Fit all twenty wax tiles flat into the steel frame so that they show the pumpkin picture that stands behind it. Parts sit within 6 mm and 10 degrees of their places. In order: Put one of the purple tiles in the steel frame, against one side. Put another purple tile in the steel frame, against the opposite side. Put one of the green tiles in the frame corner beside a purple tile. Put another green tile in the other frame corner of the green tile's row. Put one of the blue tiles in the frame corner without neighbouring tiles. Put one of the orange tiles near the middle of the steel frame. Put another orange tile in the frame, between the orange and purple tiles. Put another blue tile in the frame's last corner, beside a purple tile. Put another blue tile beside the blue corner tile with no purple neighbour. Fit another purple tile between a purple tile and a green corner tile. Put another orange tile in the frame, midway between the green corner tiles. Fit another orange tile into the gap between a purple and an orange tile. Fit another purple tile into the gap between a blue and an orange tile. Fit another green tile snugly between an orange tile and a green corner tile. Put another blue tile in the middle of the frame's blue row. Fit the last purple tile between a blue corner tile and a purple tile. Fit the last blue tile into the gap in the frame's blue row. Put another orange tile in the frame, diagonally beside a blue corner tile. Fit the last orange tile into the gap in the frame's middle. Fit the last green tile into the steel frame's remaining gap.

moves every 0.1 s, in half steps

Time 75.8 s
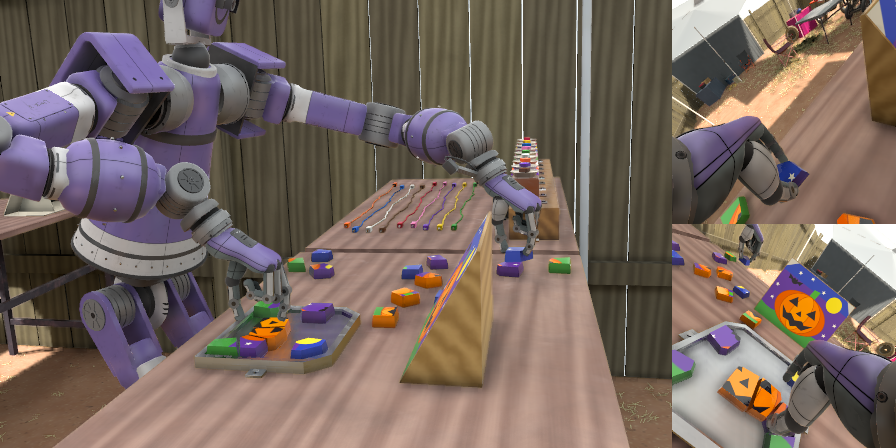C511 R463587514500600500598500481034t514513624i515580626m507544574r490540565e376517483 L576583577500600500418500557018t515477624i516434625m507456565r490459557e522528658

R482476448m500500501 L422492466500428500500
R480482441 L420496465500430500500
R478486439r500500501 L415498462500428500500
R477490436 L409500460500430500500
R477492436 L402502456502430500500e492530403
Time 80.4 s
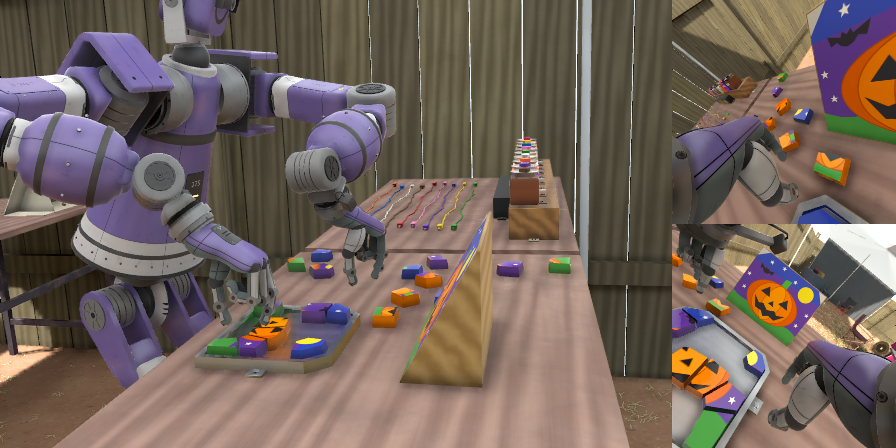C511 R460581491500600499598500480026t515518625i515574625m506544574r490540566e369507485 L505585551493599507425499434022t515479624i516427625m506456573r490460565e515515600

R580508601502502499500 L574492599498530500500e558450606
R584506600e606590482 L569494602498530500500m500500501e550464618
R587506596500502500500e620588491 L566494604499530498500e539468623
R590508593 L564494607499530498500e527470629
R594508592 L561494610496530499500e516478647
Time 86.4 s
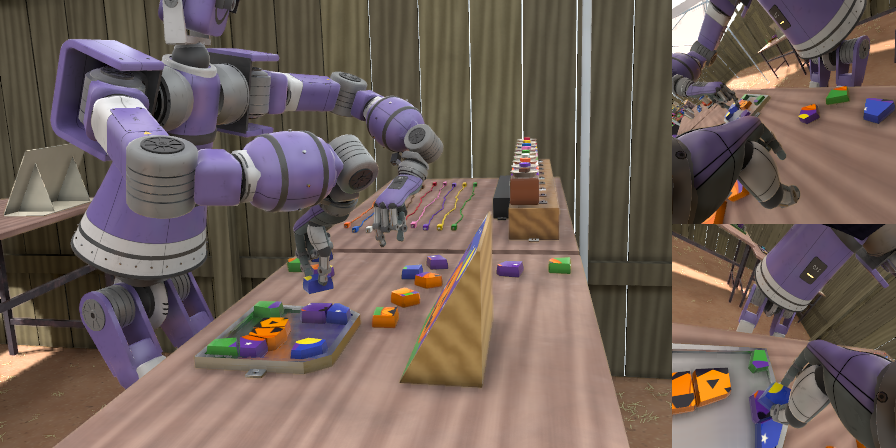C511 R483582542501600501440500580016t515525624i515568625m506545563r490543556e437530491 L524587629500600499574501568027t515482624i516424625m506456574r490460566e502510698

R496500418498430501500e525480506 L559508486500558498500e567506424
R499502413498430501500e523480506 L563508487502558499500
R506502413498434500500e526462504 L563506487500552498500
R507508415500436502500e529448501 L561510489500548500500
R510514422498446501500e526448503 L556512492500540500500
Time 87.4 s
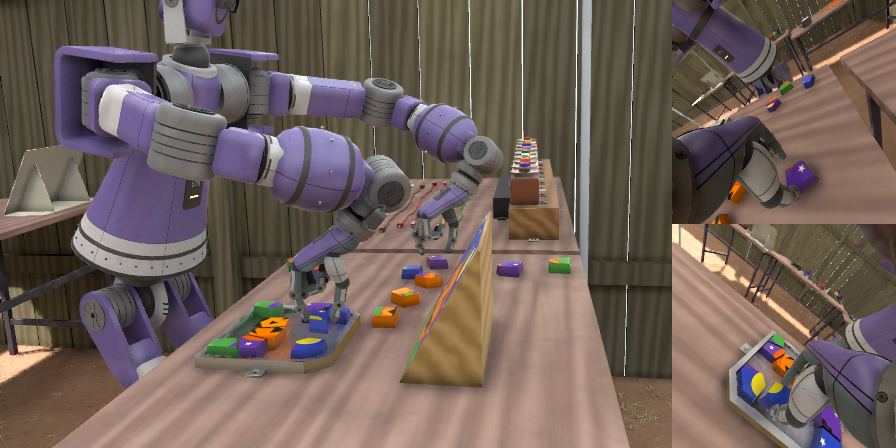C511 R486589513500600501401500517016t515525624i515568625m506545563r490543556e446519493 L546593626500600500599500512027t515482624i516424625m506456574r490460566e522516668

hold
hold
R498506500 L500504506
R496512499500498500500 L501510511
R496518499 L499518510
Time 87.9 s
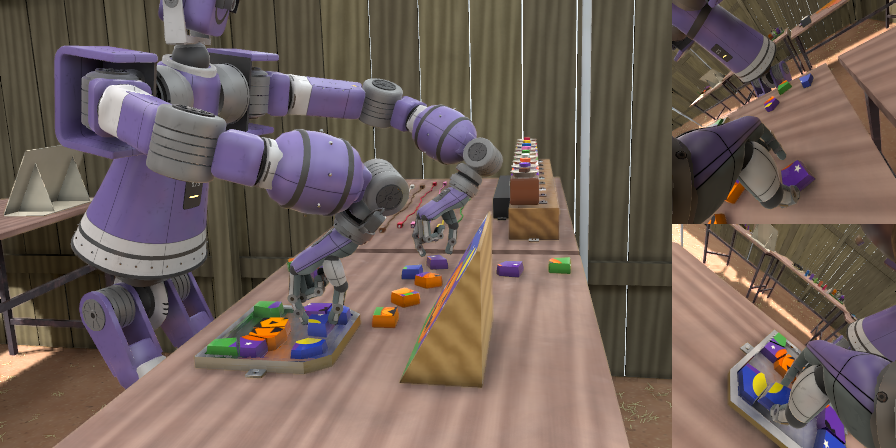C511 R485590513500600500401500516016t515525624i515568625m506545563r490543556e445519493 L546595627500600500599500513027t515482624i516424625m506456574r490460566e521516668

R500518500 L499520504
R502520500 L500516502
R500520500 L500510500t500497500i500502500
R500516500 Lt500492500i500508500
R500510500t500509498i501492498 L500504498t500488500i500511500
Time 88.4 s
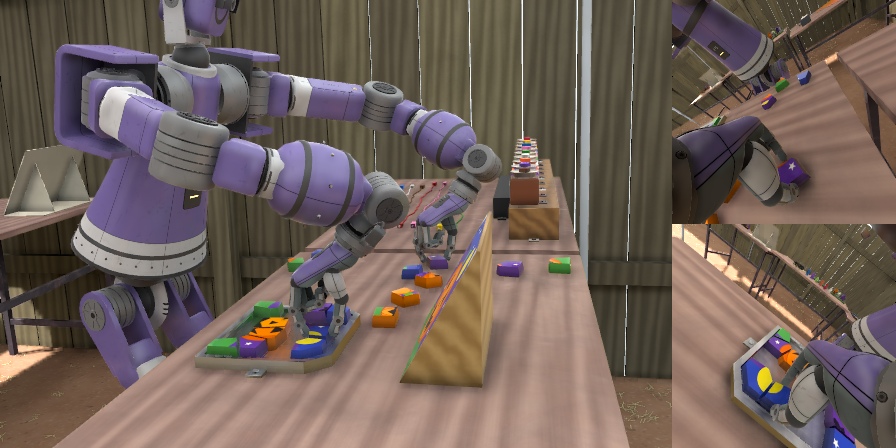C511 R485595513500600500401500516016t515525624i515568625m506545563r490543556e446522494 L546598627500600500599500513020t515477624i516429625m506456574r490460566e521518668

R502506500t500503500i500497500 Lt500490500i500511500
Rt500499500i500501500 Lt500499500i500504500
Rt500499500i500501500 Lt500498499i500504498m500500499r500500499
Rt500498500i500502500 Lt500493498i501508497m500500497r500500497
Rt500498500i500502500 Lt501490497i501510497
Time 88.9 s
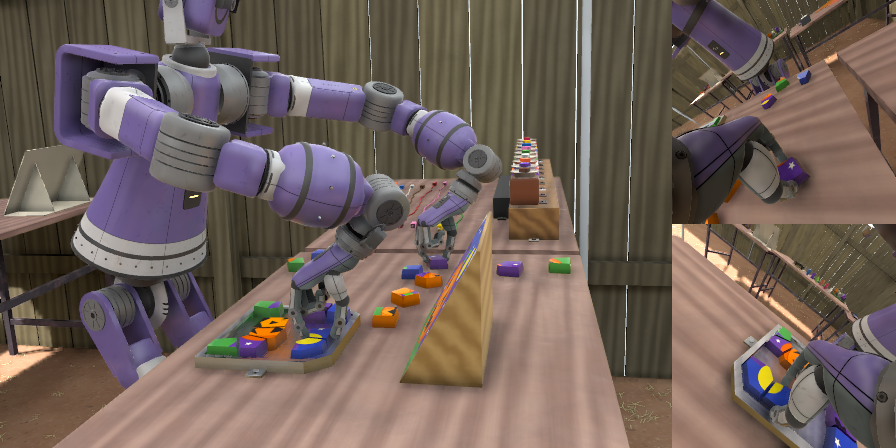C511 R485596513500600500401500516020t515523624i515571625m506545563r490543556e446523494 L546598627500600500599500513016t515475624i516432625m506456572r490460564e521518667

Rt500497500i500502500 Lm500500497r500500497
Ri500502500m500499504r500499503 Lt500490498i501511498m500500497r500500497
R500498500m500500506r500499505 L500496500m500500497
R500486500m500500506r500499505 L500480500m500500497r500500497
R502470500500502500500m500500506r500499505 L496458499
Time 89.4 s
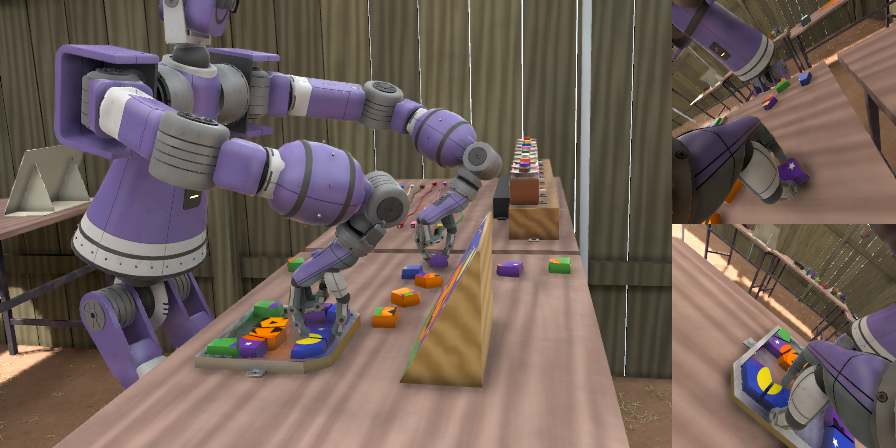C511 R485594513500600500401500516023t515520624i515573626m507544569r490542561e446522494 L546596627500600500599500513016t515475624i515433625m506456568r490460560e521517668

R509456506500512500500m500499505r500499505 L482436491500494500500t501489498m500500497r500499497
R514454516500524500500m500500502r500499504 L459426481500486500500e488462540
R523466524500540500500m500500502r500499503 L429446463500476500500m500500497r500499498
R531480531502552500500t500498500i500502500 L403468444500468502500
R535494534502556500500t500492500i500508500e513504507 L389488433500464502500
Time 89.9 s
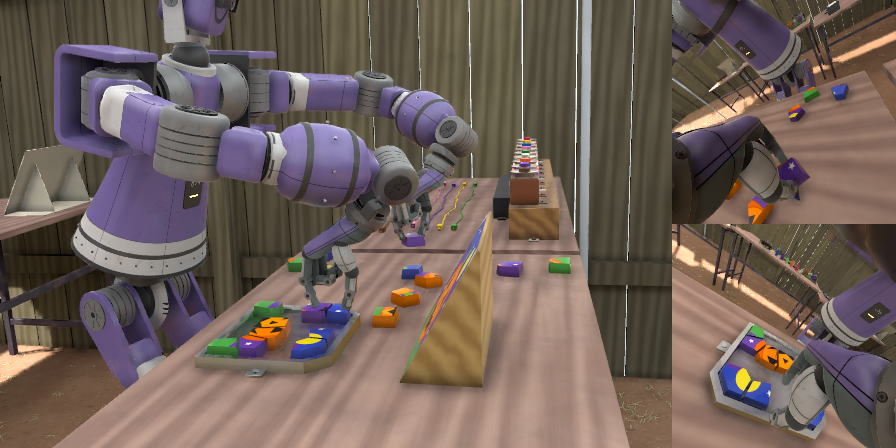C511 R491585518500600500411500546024t514519624i515574626m507544574r490540566e447520494 L530582618501600500595499531015t515475624i515433625m506456564r490458557e517510678

R537498534500556500500t500491500i500508500e509502506 L389496426500462502500m500499498r500499499e488498522
R537500534500556500500i500506500e505506503 L394500423500462502500e497498505
R536500536500558498500e500508502 L396500416500460502500e504500491
R536500536500558498500e496508499 L401500411500460502500e512504476
R537498534500558498500e492506498 L404500405498460501500e521502460
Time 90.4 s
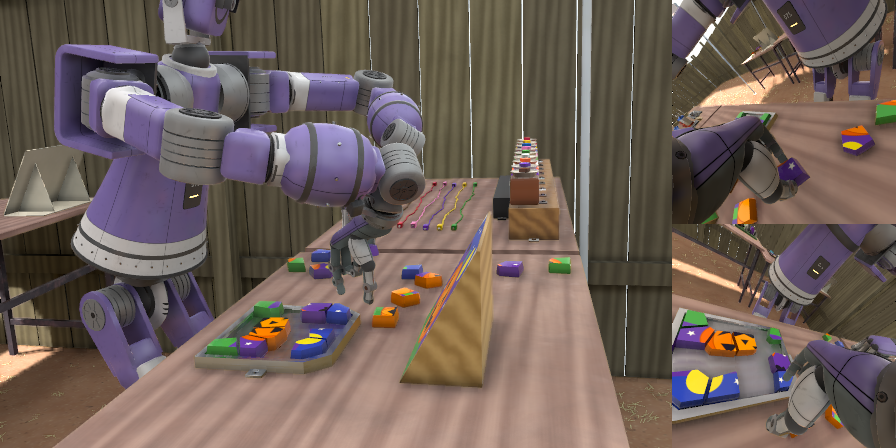C511 R500585528500600500445500584036t514511624i515582626m507544574r490540566e448521495 L503582597500600501579499561016t515475624i515433625m506455562r490457556e517510678

R537502534502558500500e493508496 L408502400498460501500e528502439
R535500534500558500500 L415500396498462500500
R534502536500558500500 L419500390498460500500
R535502534500556498500 L423500388498460501500
R532508529500550498500 L433504392498464501500
